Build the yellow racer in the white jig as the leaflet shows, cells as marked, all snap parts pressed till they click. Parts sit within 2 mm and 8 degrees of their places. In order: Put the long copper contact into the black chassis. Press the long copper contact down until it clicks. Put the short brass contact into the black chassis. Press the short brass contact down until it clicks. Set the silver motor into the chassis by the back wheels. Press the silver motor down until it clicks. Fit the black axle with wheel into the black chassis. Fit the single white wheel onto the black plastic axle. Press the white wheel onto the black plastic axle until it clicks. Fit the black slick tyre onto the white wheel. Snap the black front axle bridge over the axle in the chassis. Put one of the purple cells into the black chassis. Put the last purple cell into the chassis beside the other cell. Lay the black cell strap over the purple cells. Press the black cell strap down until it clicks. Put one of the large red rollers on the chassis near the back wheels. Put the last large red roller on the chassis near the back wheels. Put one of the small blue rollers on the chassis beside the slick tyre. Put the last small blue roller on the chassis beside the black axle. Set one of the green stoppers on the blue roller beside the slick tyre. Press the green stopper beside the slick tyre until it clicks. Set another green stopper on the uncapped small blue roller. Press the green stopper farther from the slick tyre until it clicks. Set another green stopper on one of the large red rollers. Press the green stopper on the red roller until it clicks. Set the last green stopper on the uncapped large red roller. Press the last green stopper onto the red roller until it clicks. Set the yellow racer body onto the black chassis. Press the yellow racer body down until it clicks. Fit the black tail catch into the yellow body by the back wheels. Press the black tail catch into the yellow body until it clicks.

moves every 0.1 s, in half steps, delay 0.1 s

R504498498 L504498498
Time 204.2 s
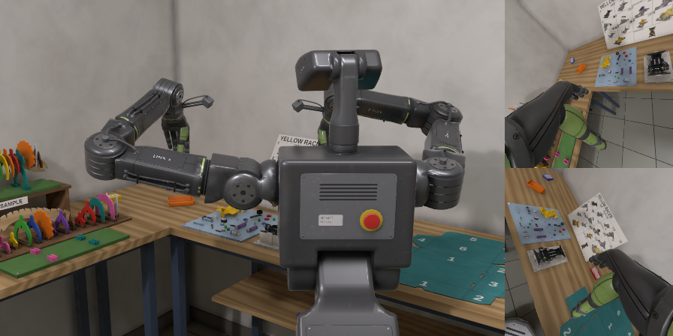C513 R549589663499600500502500600096t515488623i521606624m504606625r487607622l472604602e624558638 L447586658501600501498501400096t515512623i521394624m504394625r487393622l472396602e415566570

Lm500502500
L501496497i498500500m500519499r500511501l500502501
R501498497 L501496497i496500500m500544485r500542494l502524507
Li495500500m501556462r502564467l506554496
Lm502542456r503552448l507562468
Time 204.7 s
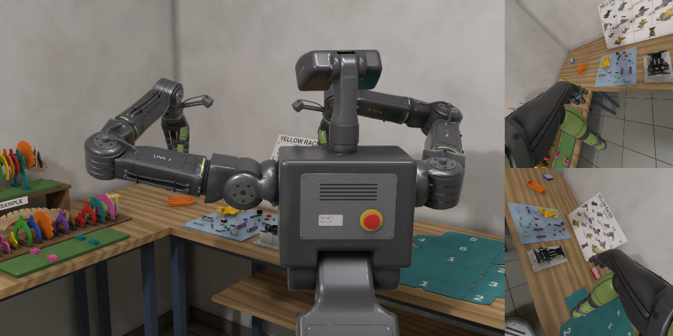C513 R549589663499600500502500600096t515488623i521606624m504606625r487607622l472604602e624558638 L447586658501600501498501400087t515512623i518395624m504426618r487421620l473410608e415566570

Li498500500m502519468r502524454l504539454
Lr501504475l502512462
Lm501502493
Lm500500495r500500498
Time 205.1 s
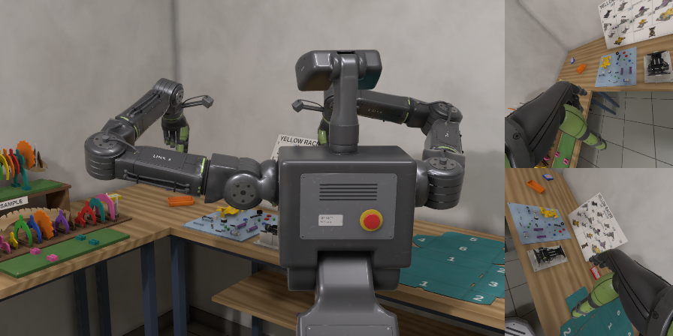C513 R549589663499600500502500600096t515488623i521606624m504606625r487607622l472604602e624558638 L447586658501600501498501400072t515512623i516395624m506456579r490460569l478461563e415566570

Rm500498500 Lr500500498l500500498
Ri498500500m500481499r500489501l500498501
Ri496500500m500456485r500458494l502476507
Ri495500500m502444462r502436467l506446496
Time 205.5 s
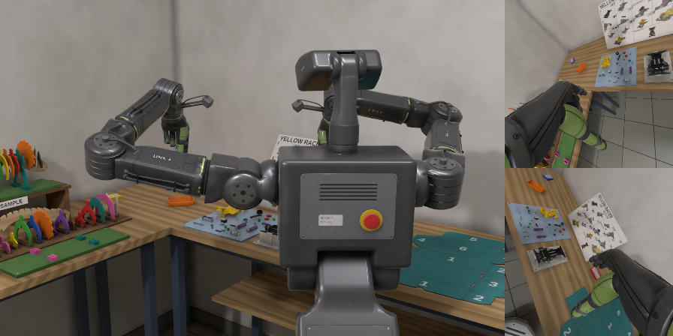C513 R549589663499600500502500600096t515488623i520606624m504595625r487600622l472603603e624558638 L447586658501600501498501400072t515512623i516395624m506456574r490460566l478461560e415566570

Rm502458456r503448447l507438468
Ri498500500m502481468r502475456l504461454
Rl502488462
Rm500498493
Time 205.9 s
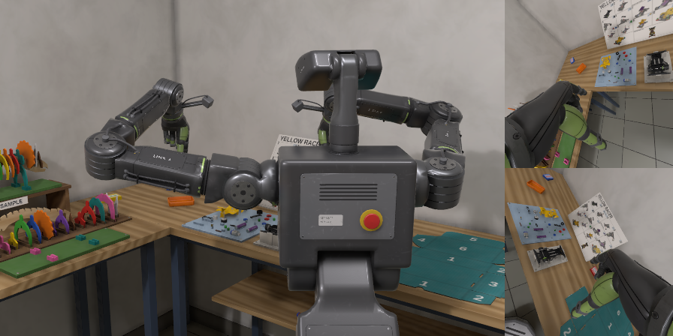C513 R549589663499600500502500600071t515488623i516604624m506544580r490539572l478538570e624558638 L447586658501600501498501400072t515512623i516395624m506456574r490460566l478461560e415566570

Rm500500495r500501495l501500494
R504494498r500500498l500500498 L504492498
R504482498r500500498e498484501 L504480498e500486500
R504464498r500500498e498466501 L501466497e498472501
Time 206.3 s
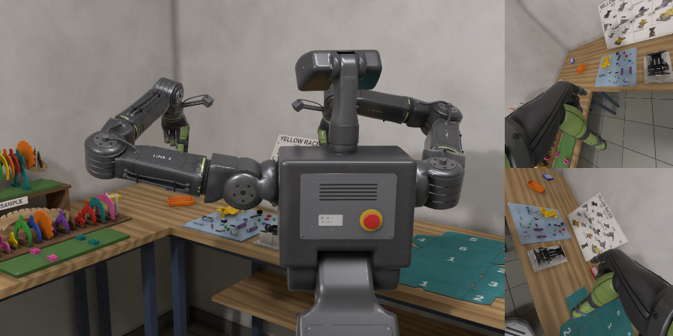C513 R549588663499600500502500600072t515488623i516605624m506544574r490540568l479539560e624558638 L447585658501600501498501400072t515512623i516395624m506456574r490460566l478461560e415565570

R501452497r500500498e498454501 L501452497e500458500
R501446497e497452499 L504444498e502448499
R501448497r500501499e497454499 L504448498e502450499
R503458496e498460501 L504458498e500462500
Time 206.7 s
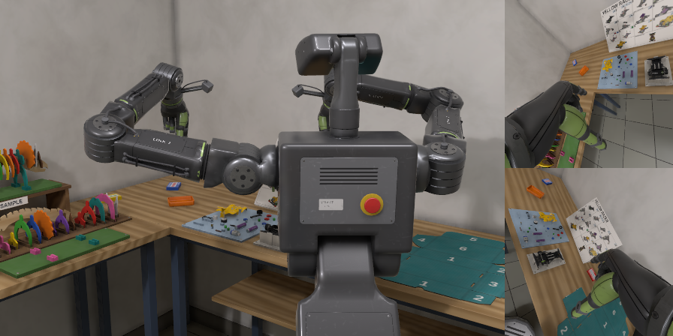C513 R549577663499600500502500600072t515488623i516605624m506544574r490540567l478539560e624549638 L447574658500600501498501400072t515512623i516395624m506456574r490460566l478461560e415556570

R504460498e498460501 L501460497e498464501
R504458498e500458500 L501456497e500460500
R502458499e498460501 L504456498e500462500
R503466496e498464501 L504464498e498468501
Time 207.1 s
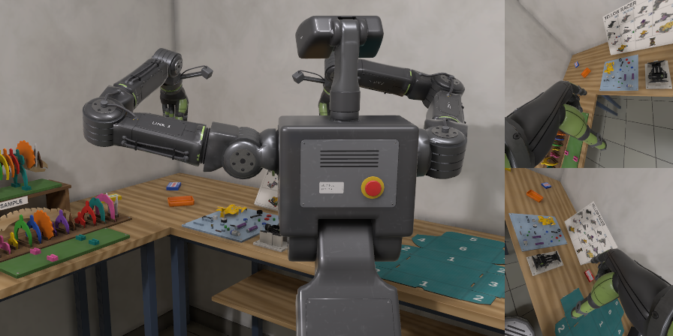C513 R549569663499600500502500600072t515488623i516605624m506544574r490540566l478539560e624539638 L447565659501600501498501400072t515512623i516395624m506456574r490460566l478461560e415546570

R503478496e499474503 L503478496e496482502
hold
hold
hold
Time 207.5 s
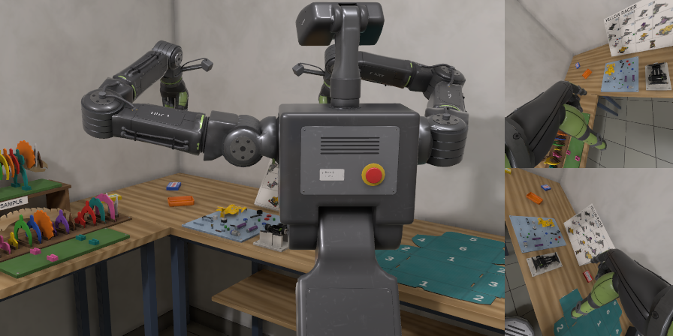C513 R549565663499600500502500600072t515488623i516605624m506544574r490540566l478539560e624534638 L447562659501600501498501400072t515512623i516395624m506456574r490460566l478461560e415542570

hold
hold
hold
R500500496497500504500
R494504492495500507500
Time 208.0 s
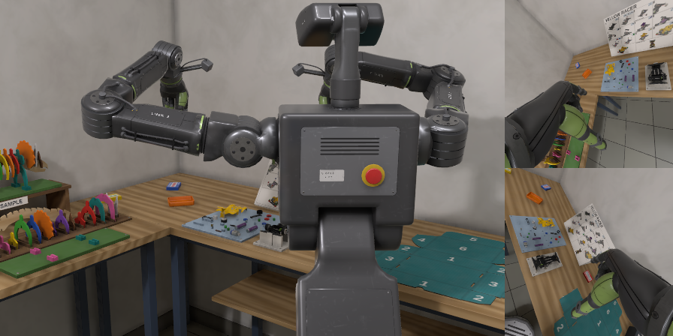C513 R549565663499600500502500600072t515488623i516605624m506544574r490540566l478539560e624534638 L447562658501600501498501400072t515512623i516395624m506456574r490460566l478461560e415542570

R488508486490500512500e503506501
R484512479484502517500e504506500
R480514474479504525500e507512501
R474514468473504530500e512516501
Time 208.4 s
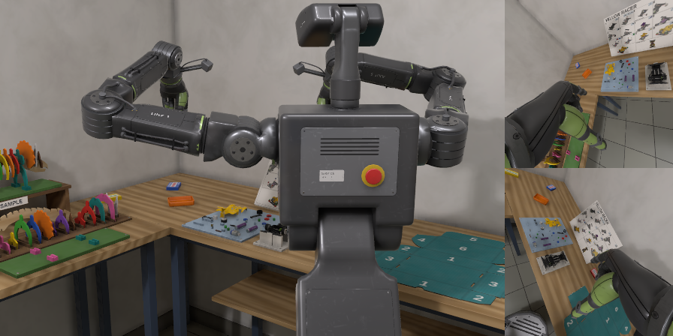C513 R546567660491599492502508600072t515488623i516605624m506544574r490540566l478539560e625535639 L447562658501600501498501400072t515512623i516395624m506456574r490460566l478461560e415542570

R468512460466506534500e516518501
R463508456460510539500e516522501
R461500451454512542500e516526501
R458490445447516546500e518528500
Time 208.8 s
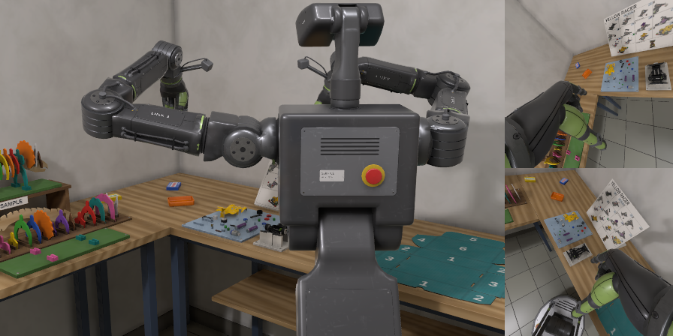C513 R537570652465589470502533595072t515488623i516605624m506544574r490540566l478539560e628539639 L447562658501600501498501400072t515512623i516395624m506456574r490460566l478461560e415542570

R458478445439520548500e520530499
R460462449431524550500e521534498
R463446456423530552500e527538495
R469432467416532551500e526536493
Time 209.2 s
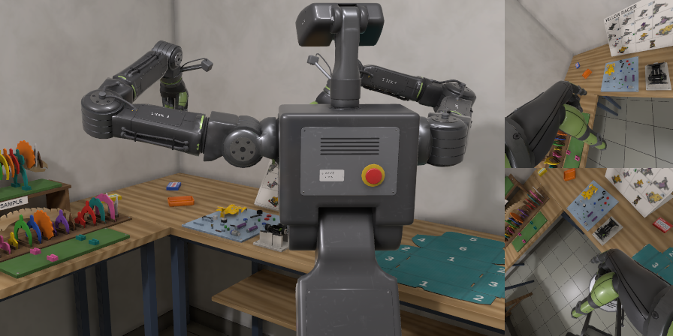C513 R526564640433550446495571571072t515488623i516605624m506544574r490540566l478539560e633546638 L447562658501600501498501400072t515512623i516395624m506456574r490460566l478461560e415542570

R479418482409534550500e525538491
R489406501399536549500e530540489
R501402524395538549500e531540486
R516400548390538549500e535534484
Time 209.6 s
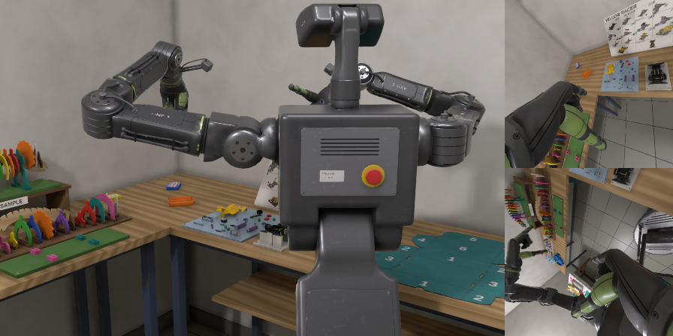C513 R519544636412483456474596514072t515488623i516605624m506544574r490540566l478539560e639554636 L447562658501600501498501400072t515512623i516395624m506456574r490460566l478461560e415542570

R533410566391536546500e531530481
R547422581390536544500e532526479
R560440593390534544500e537524476
R572466602387532543500
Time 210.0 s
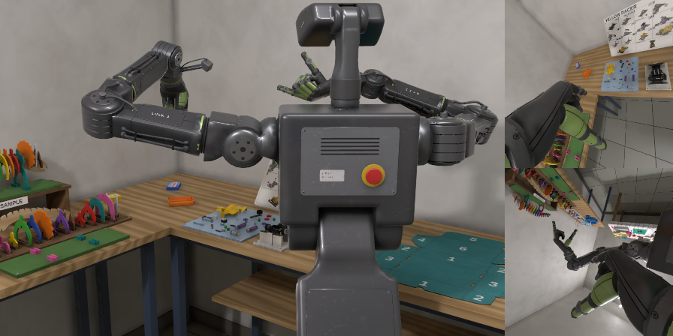C513 R526523653423439517439565455072t515488623i516605624m506544574r490540566l478539560e646559632 L447562658501600501498501400072t515512623i516395624m506456574r490460566l478461560e415542570

R581492607387534543500
R591512604390534544500
R596540596390534544500
R598556584394536544500
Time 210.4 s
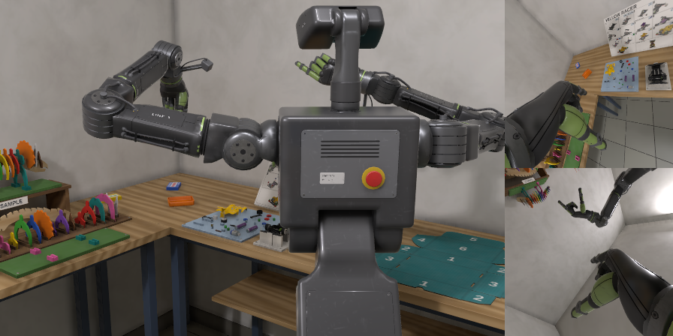C513 R544521679454462580415493448072t515488623i516605624m506544574r490540566l478539560e654564626 L447562658501600501498501400072t515512623i516395624m506456574r490460566l478461560e415542570

R600566565404536541500e527518470
R601570546410538540500e524522472
R600572527418540538500
R596572511426540535500
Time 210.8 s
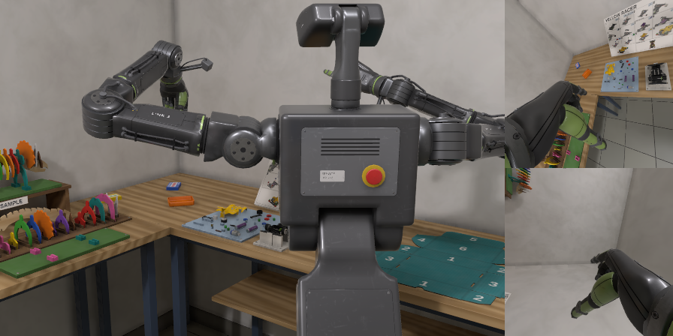C513 R567538695482521596419441498072t515488623i516605624m506544574r490540566l478539560e661567619 L447562658501600501498501400072t515512623i516395624m506456574r490460566l478461560e415542570

R590566495433538531500e521510471
R585568480436538529500e517514473
R579568470439538525500e515512476 L502498499
R572566460443536521500e515508476
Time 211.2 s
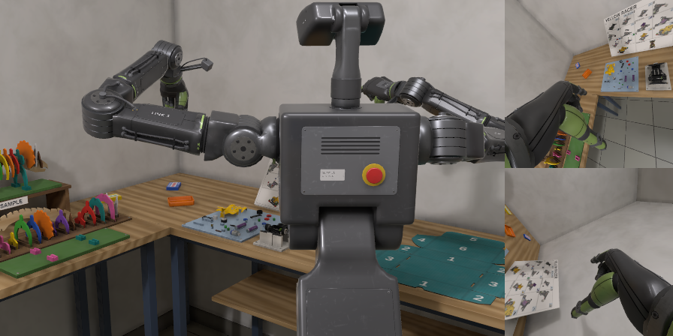C513 R588555694496566575443436552072t515488623i516605624m506544574r490540566l478539560e666570612 L447562658501600501498501400072t515512623i516395624m506456574r490460566l478461560e415542570

R563558453448534516500e512504480
R559554449451532514500e513502477
R553548445456530512500e513502477
R547540444459528508500e510500484
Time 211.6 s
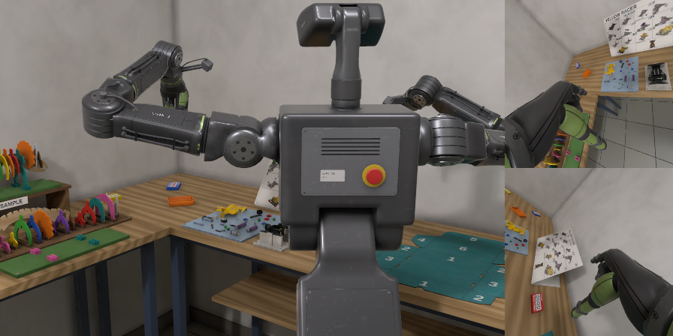C513 R602571683499590543470458586072t515488623i516605624m506544574r490540566l478539560e669571606 L447562658501600501498501400072t515512623i516395624m506456574r490460566l478461560e415542570

R542534446464524505500e505502488
R535528450468522503500e504502491
R530522455473520501500e506498490
R526518459478516500500e504498491
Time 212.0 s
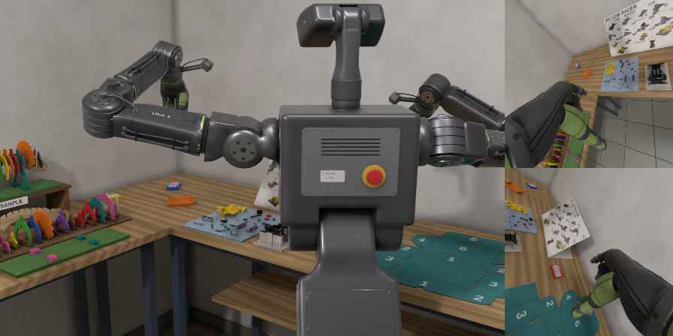C513 R611579670500599517490483598072t515488623i516605624m506544574r490540566l478539560e672572602 L447562658501600501498501400072t515512623i516395624m506456574r490460566l478461560e415542570

R521514466480512501500e506500490
R517508473487510500500e502500495
R512504480490508498500
R507502487
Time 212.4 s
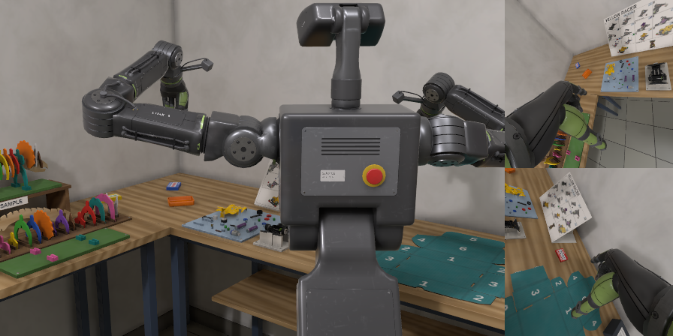C513 R616583663500600503500497600072t515488623i516605624m506544574r490540566l478539560e673571600 L447562659501600501498501400072t515512623i516395624m506456574r490460566l478461560e415542570

hold
hold
R501498497
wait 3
R502498495
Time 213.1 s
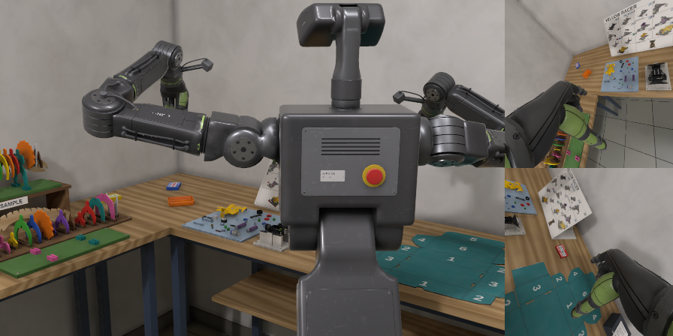C513 R617583661500600500501500600072t515488623i516605624m506544574r490540566l478539560e673571599 L447562659501600501498501400072t515512623i516395624m506456574r490460566l478461560e415542570

hold
hold
hold
B501501499
B502505496
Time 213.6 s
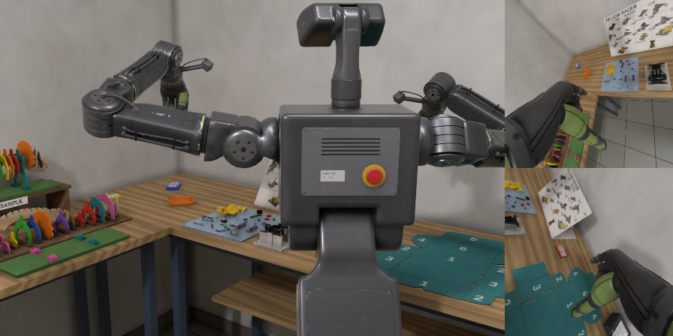C513 R617583661500600500501500600072t515488623i516605624m506544574r490540566l478539560e673571599 L447562659501600501498501400072t515512623i516395624m506456574r490460566l478461560e415542570

B505512492
B509519487
B512526482
B515532478
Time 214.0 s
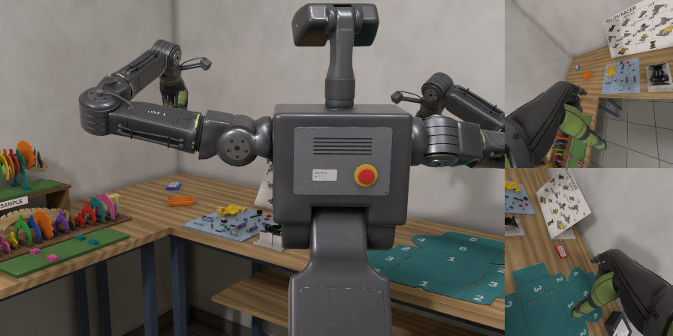C513 R615583661500600501505499600072t515488623i516605624m506544574r490540566l478539560e669571598 L445561664500600501495501400072t515512623i516395624m506456574r490460566l478461560e411542576

B518537475
B520542471
R500498500 B522546467
B525550464
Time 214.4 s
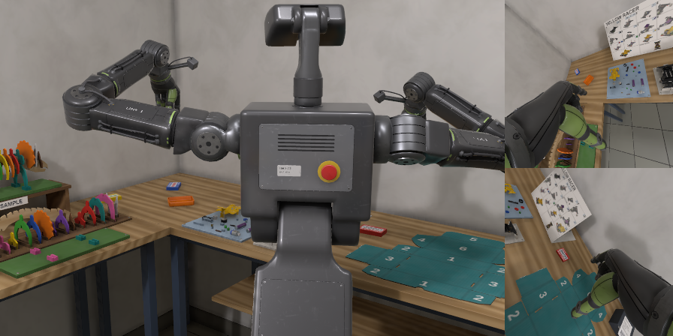C513 R605583664500600500513500599072t515488623i516605624m506544574r490540566l478539560e656571597 L437562681501600501487501401072t515512623i516395624m506456574r490460566l478461560e397542594

B527554462
B528557460
B530560458
B530560458
